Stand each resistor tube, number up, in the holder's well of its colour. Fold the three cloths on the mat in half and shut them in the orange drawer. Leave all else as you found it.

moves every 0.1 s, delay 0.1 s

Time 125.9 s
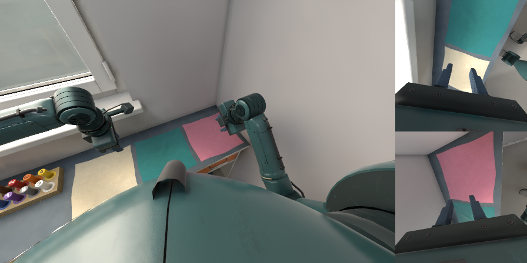C551 R521612348478586546539551423039e562609269 L430600318488597523544526414040e373546265 E492552

R513520476506500503500
R516523471507500504500
R517524470508500504500
R517524470508499504500
R516524471507499504500
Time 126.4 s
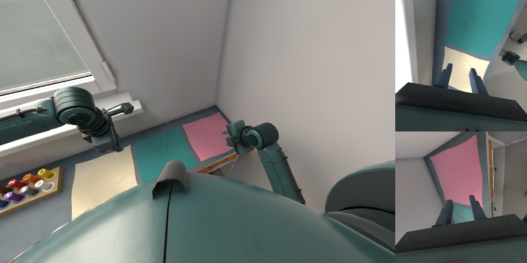C551 R528622335473579554536561429039e571611244 L430600318488597523544526414040e373546265 E492552

R515525472507500504500e521482443
R515528473508500504500
R513532477509500504500
R510536483509500504500
R505539492509500505500
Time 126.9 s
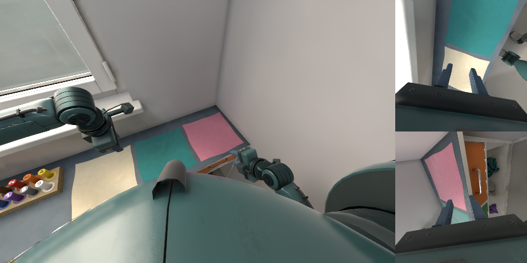C551 R536637321467569564531573439039e581601215 L430600318488597523544526414040e373546265 E492552

R502541499509500505500
R499542504509500504500
R496541508508500504497
R495540509508500504500
R496537509507500504500
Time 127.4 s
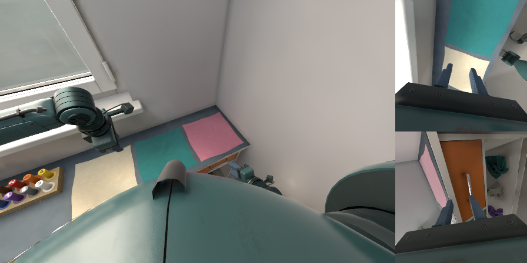C551 R537658320462555574525583451036e584600215 L430600318488597523544526414040e373546265 E492552

R498528506505500503500
R499517504503500502500
R499508501
hold
hold
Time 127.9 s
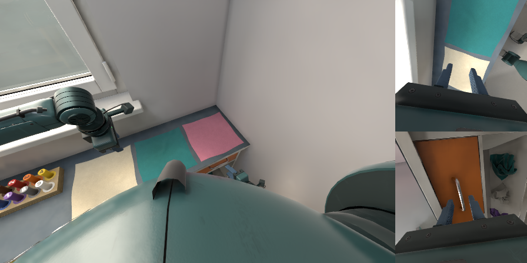C551 R536671322460547579521588458036e587602224 L430600318488597523544526414040e373546265 E492552

hold
R498501503
R496503506500500500497
R493506511
R491509515
R489510518
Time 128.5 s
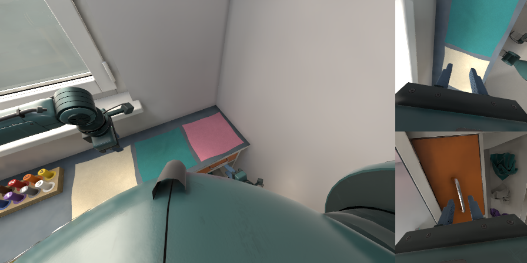C551 R534672325459547578521588458033e585604227 L430600318488597523544526414040e373546265 E492552

R488511518500500500496
R489511518
R490510517
R492507513
R495504508
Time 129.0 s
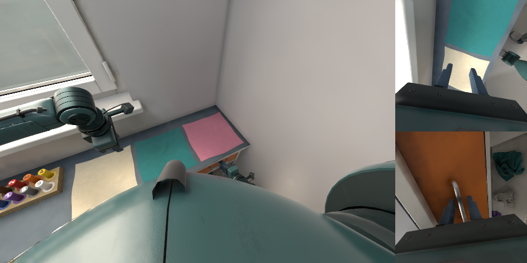C551 R529678334459547579521588459029e579608237 L430600318488597523544526414040e373546265 E492552

R497502503
hold
hold
R499501501500500500472
hold
hold
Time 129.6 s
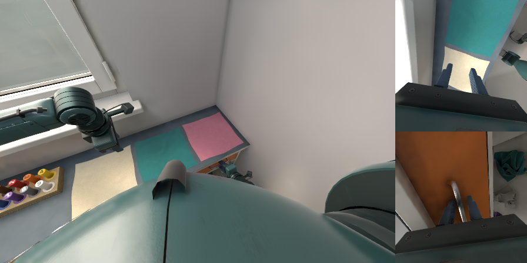C551 R527679336460546579521589459029e578609239 L430600318488597523544526414040e373546265 E492552

hold
hold
hold
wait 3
R501501497
R502501496
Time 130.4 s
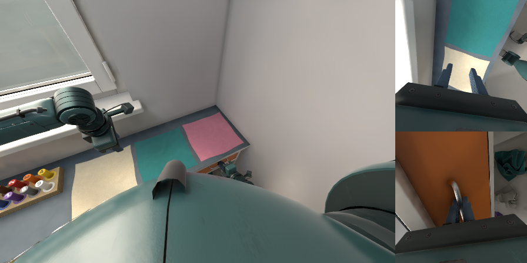C551 R527679336460546579521589459010e578609240 L430600318488597523544526414040e373546265 E492552

R503501494
R503501494
R503501494
R503501494
R503501494
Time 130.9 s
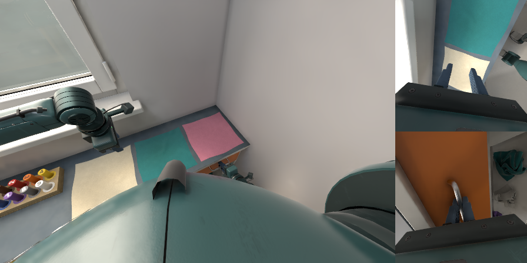C551 R528679334460546579520589459010e579608238 L430600318488597523544526414040e373546265 E492552

R503501494
R503501494
R503501493
R503501493
R503501494
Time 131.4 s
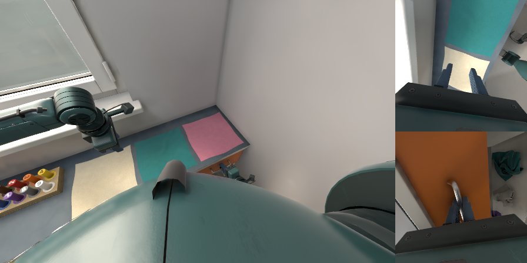C551 R530679331460546579520589458010e580608236 L430600318488597523544526414040e373546265 E492552

R503501494
R503501494
R503501494
R503501494
R503501493
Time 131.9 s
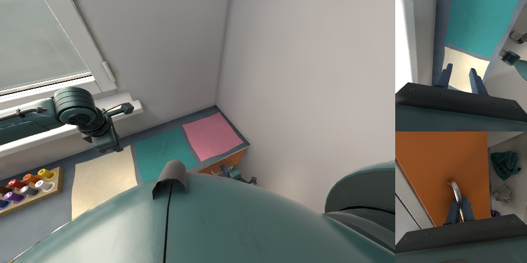C551 R531679328460546579520589458010e582607234 L430600318488597523544526414040e373546265 E492552

R503501493
R503501494
R503501494
R503501494
R503501494
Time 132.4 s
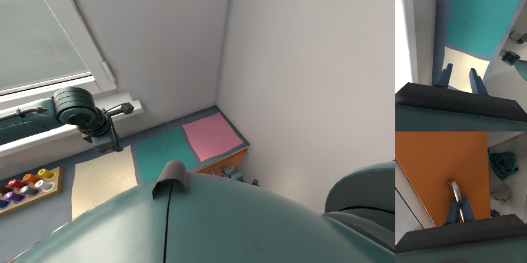C551 R533679325460546579520589458010e583606232 L430600318488597523544526414040e373546265 E492552

R503502494
R503502494
R504502493
R504502493
R504502493
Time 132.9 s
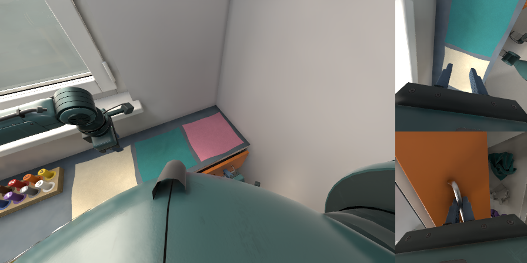C551 R534679323460546579520589459010e584605230 L430600318488597523544526414040e373546265 E492552

R503502494
R503502494
R503502494
R504502493
R504502493
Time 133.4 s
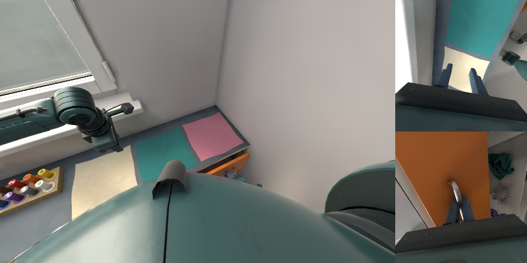C551 R535679320460546579520589459010e586604228 L430600318488597523544526414040e373546265 E492552

R504502493
R503502494
R503502494
R503502494
R504502493
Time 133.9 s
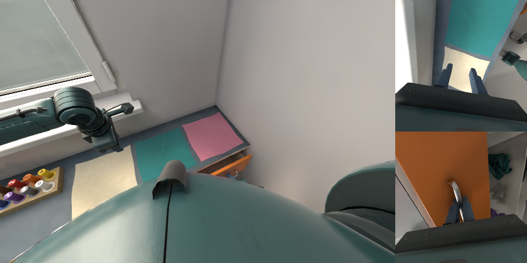C551 R537679317460546579520589459010e587603226 L430600318488597523544526414040e373546265 E492552

R504502493
R504502494
R503502494
R504502494
R504502493
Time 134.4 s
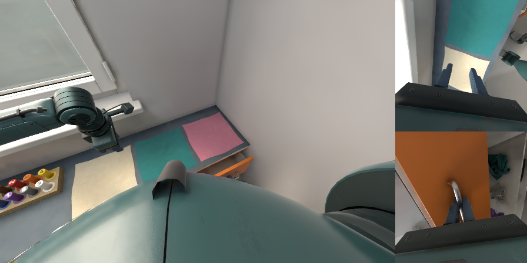C551 R538679314460546579520589459010e588602224 L430600318488597523544526414040e373546265 E492552

R504502493
R503502494
R503502494
R503502494
R503502494
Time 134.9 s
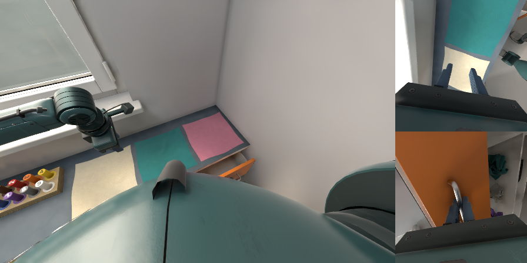C551 R540679312460546579520589459010e589600223 L430600318488597523544526414040e373546265 E492552

Re495500493
R502502498e490502491
hold
R502502500e489502492
R502502500500500498500
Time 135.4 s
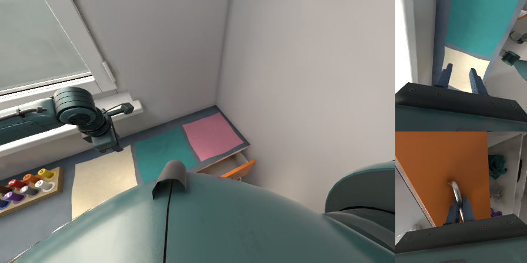C551 R540678311459546579520589459010e588600220 L430600318488597523544526414040e374546265 E492552

Re488502492
R503502500500501498500e487502492
Re486502492
Re486502492
Re485503492
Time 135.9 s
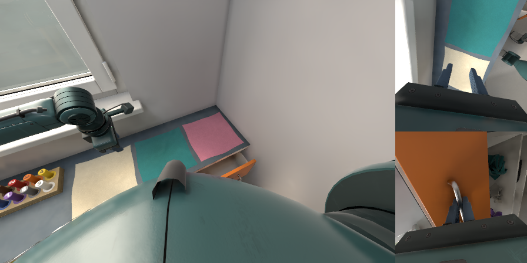C551 R540679310459546578520589458010e582602217 L430600318488597523544526414040e374546265 E492552

R504502500
hold
hold
R504502500
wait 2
R504502500497501497507
R504502499493501495500
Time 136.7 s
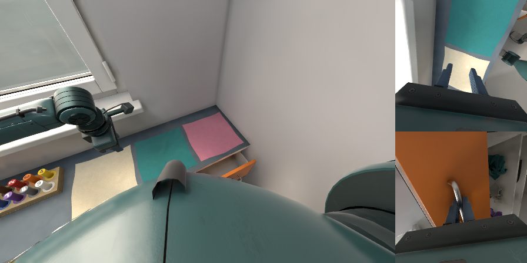C551 R540678310459546578520589458010e579602215 L430600318488597523544526414040e374546265 E492552

R505502497490501493500
R505502496489500493500
R505501495489500493500
R505501494489500493500e531490521
R505500494489500494500
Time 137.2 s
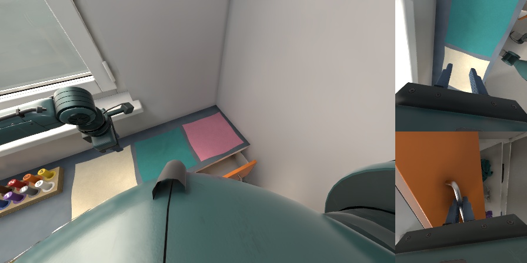C551 R541679308464563569528578444010e591599220 L430600318488597523544526414040e373546265 E492552

R505500493490500494500
R505500493490500494500
R505500493491500494500
R504499493491499495500
R504499493491499495500
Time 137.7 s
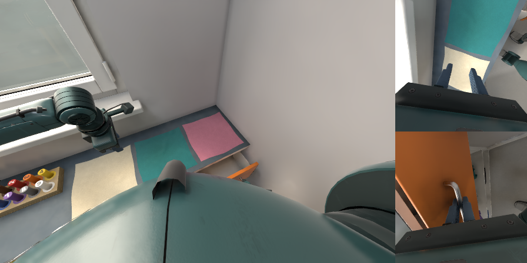C551 R543680305472578556535563430010e602595230 L430600318488597523544526414040e373546265 E492552

R504499493492500495500
R504499493492500495500e508496513
R504499492493499495500e507495513
R503499493493499496500
R503499492493500496500
